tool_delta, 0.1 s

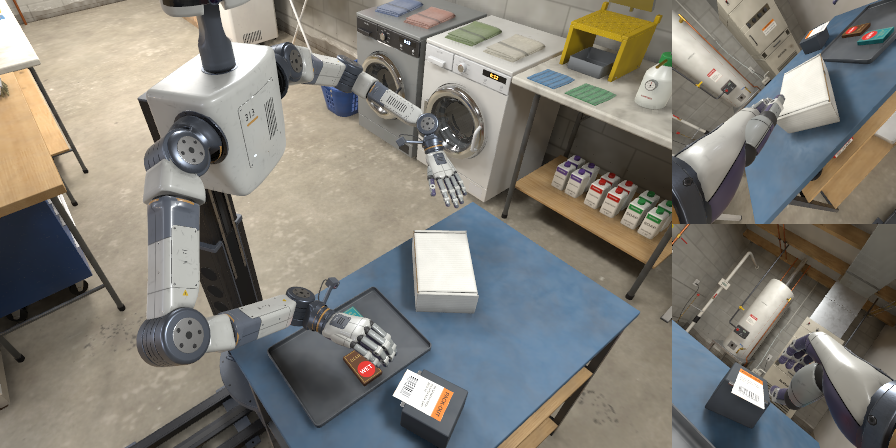R 60 895 533, 64 65 -41, 55 -76 -34, 37, tips 15 21 124, 21 73 125, 4 72 125, -13 74 122, -28 75 109. L 273 935 1118, 2 98 -18, -30 18 94, 30, tips 56 -104 74, 27 -143 97, 4 -154 102, -18 -145 98, -40 -123 85. Base. Camera 1860, -3 68 73, 100 5 0

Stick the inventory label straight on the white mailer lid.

R504475530496500500493t500504500i500496500m500495500r500495500l500495500 L500500500500500500499t500500500i500500500m500500500r500500500l500500501
